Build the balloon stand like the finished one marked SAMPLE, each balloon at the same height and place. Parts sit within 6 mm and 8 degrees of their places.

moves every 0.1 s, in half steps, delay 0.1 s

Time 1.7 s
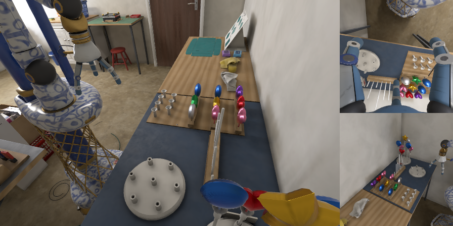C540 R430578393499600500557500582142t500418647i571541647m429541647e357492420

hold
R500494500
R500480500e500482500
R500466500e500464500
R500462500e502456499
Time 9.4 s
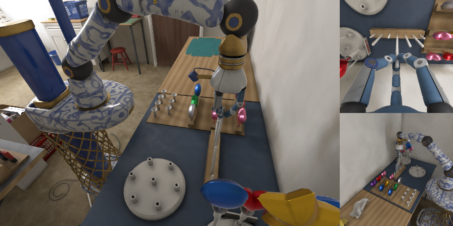C540 R539586347500600500569500572005t500491647i510505648m490505648e467515385

Rt500504499i491496496m509496496
Rt500505499i489495495m511495495
Rt500505497i487494493m513495493
R500496500t500506497i485494492m514494492
R500484500t500506496i484494491m516494491
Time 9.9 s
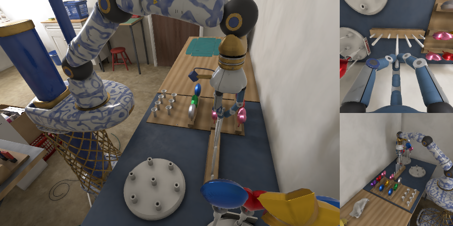C540 R539586347500600500569500572003t500491647i509505648m491505648e467515385

R500472500
R500464498
R500462498
R500462498
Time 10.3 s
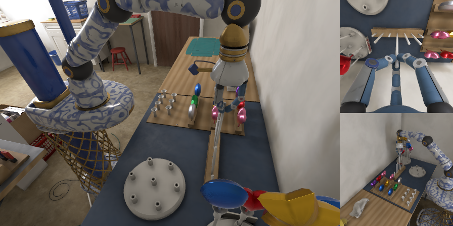C540 R539580346500600500569500572003t500491647i509504648m491504648e467515385

R500466500
R500480500
hold
hold
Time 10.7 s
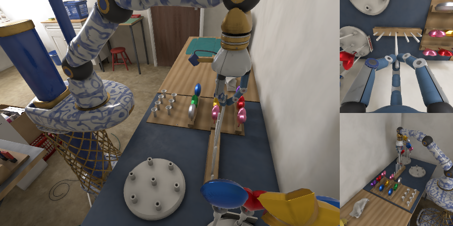C540 R539574346500600500569500572003t500492647i509504648m491504648e467515385

R470494489
R439488479
R411486469502500498500
R400488465
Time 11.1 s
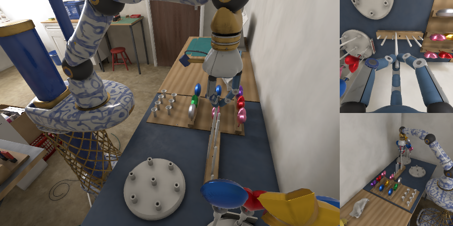C540 R531573343500600500569500572003t500491647i509504648m491504648e462510385

R394490464
R392490465500500500500
R394490464500500498500
R394490462
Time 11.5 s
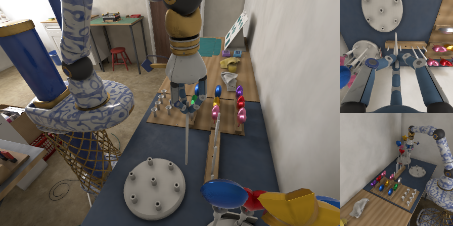C540 R509571336502600500569498572003t500492647i509504648m491504648e446498387

R395492460500500500500
R398496462500500500500
R412500465
R430502474
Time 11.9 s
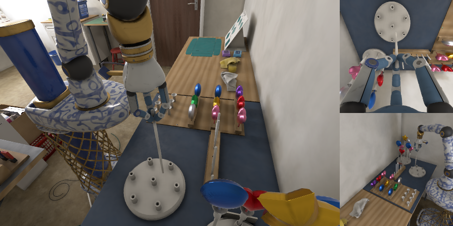C540 R487570328504600500569497572003t500492647i509504648m491504648e433491388

R463502484
hold
hold
hold
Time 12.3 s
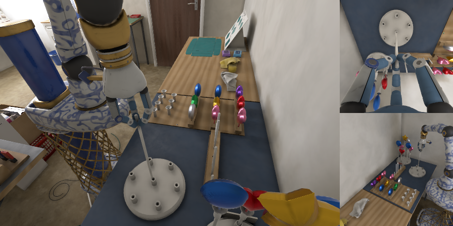C540 R480570325504600500569497572003t500492647i509504648m491504648e430490389

R502514500
R502530502
R502532502
R500524500
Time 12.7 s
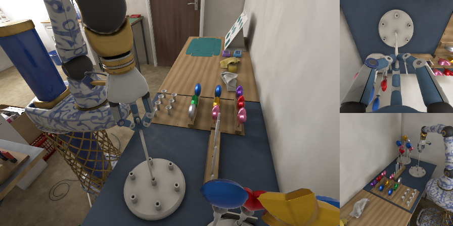C540 R481574325503600500569498572003t500492647i509504648m491504648e430490388

R498522500
R500524498
R500526500
R500524500
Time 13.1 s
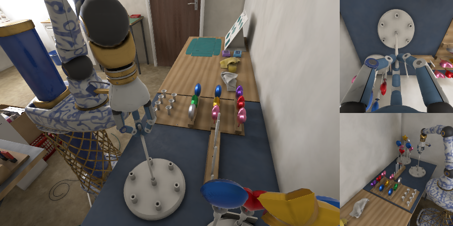C540 R481579325503600500569498572003t500492647i509504648m491504648e431491387

R500514500
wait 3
Rt500501500i499500499m501500499
Rt500501500i499500500m501500500
Rt500499500i501500500m499500500
Rt500498500i501500500m499500500
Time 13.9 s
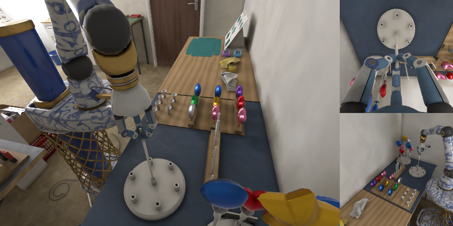C540 R481581325503600500569498572005t500491647i510505648m490505648e432491387

Rt500497499i501501499m499501499
Rt500497499i502502499m498502499
Rt500492500i507505499m493505499
Rt500490500i508505499m492505499
hold
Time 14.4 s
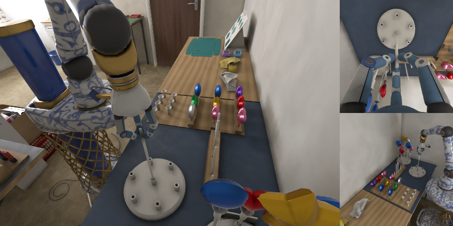C540 R481582325503600500569498572012t500486646i512507647m488507647e432491387

hold
hold
hold
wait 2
R498490500
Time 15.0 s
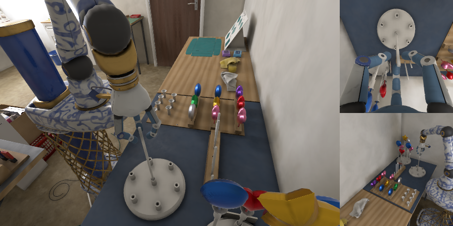C540 R481582325503600500569498572027t500478646i519511646m481511646e432491387

R498470500
R502452500
R506442501
R527448503500496500500
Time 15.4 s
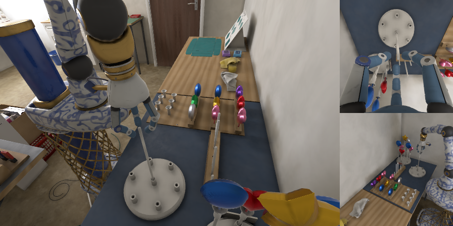C540 R481575325503600500569498572027t500478646i519511646m481511646e431490388

R560458505500492500500e534512496
R587482507500490502500
R599510508500488502500
R597536507500486502500
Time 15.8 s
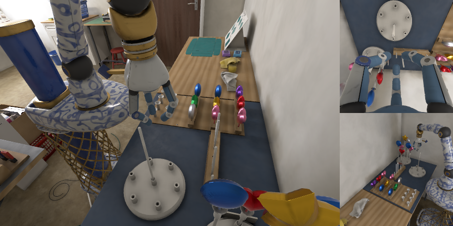C540 R494568326502600500565498576027t500478646i519511646m481511646e436493387

R591552506500486500500
R589562506498486500500
R584566505498486500500
R582570505500486500500
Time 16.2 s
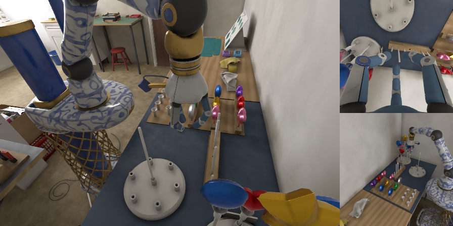C540 R511577327501600500558499582027t500478646i519511646m481511646e450502381

R580572504500488500500
R574566503500490500500
R562554503498492498500
R539536501498494498500
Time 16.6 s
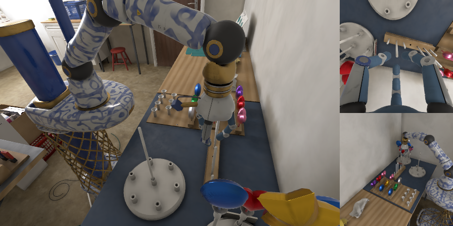C540 R529593329499600501549500587027t500478646i519511646m481511646e463515376

R516516501500498498500
hold
hold
R500514500
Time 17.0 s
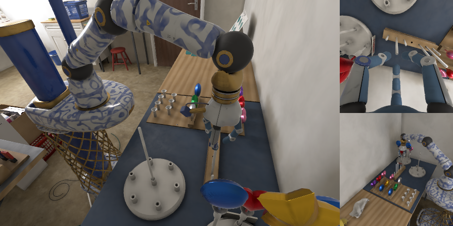C540 R533596329500600500548500588027t500478646i519511646m481511646e467520375

R500530500
R500538500
R498536500
R498534500
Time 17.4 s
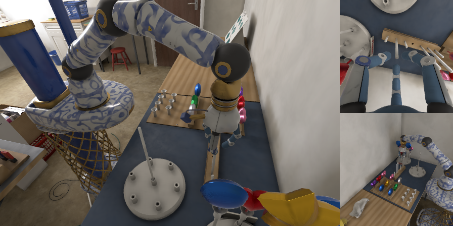C540 R533602329500600500548500588027t500478646i519511646m481511646e467521375

R498530500
R498520500
hold
R500500500
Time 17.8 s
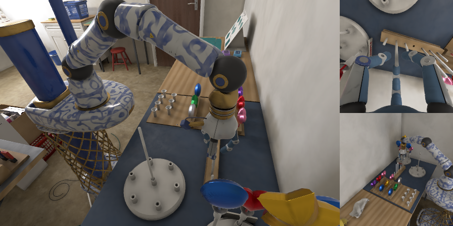C540 R532608329500600500548500588027t500478646i519511646m481511646e468522375

hold
Rt500508500i491495500m509495500
Rt500514500i491495501m509495501
Ri491495501m509495501
Rt500507500i493496500m507496500
hold
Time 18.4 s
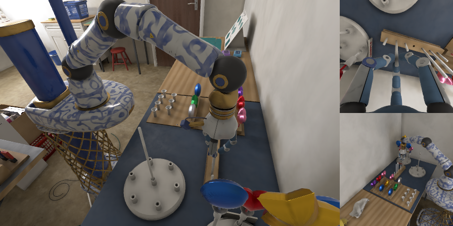C540 R532608329500600500548500588009t500490647i512506648m488507648e468522375

Rt500501500i494497498m506497498
Rt500502499i492496496m508496496
Rt500503499i490496495m510496495
Rt500505498i488495493m512495493
Rt500506498i486495492m514495492
Rt500507497i485495491m515495491
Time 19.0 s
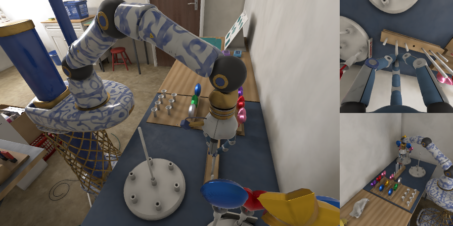C540 R532608329500600500548500588003t500491647i509504647m491504647e468522375

hold
hold
R500484500
R500470500
R500462500
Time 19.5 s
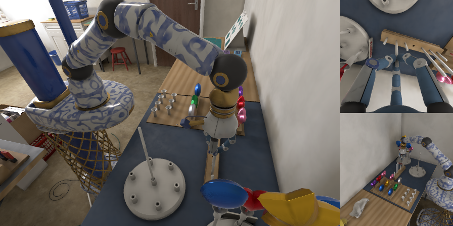C540 R532606329500600500548500588003t500492647i509505647m491505647e468522375

R498462500
R498462500
R498466500
R500480500
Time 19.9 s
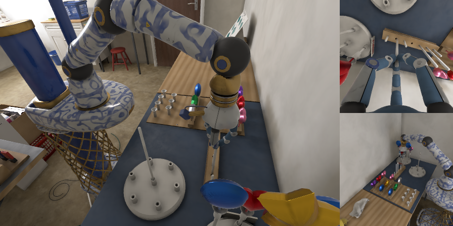C540 R532598329500600500548500588003t500492647i509505647m491505647e466520375

R500492500
hold
hold
R476496492500494500500
R450490483498490502500
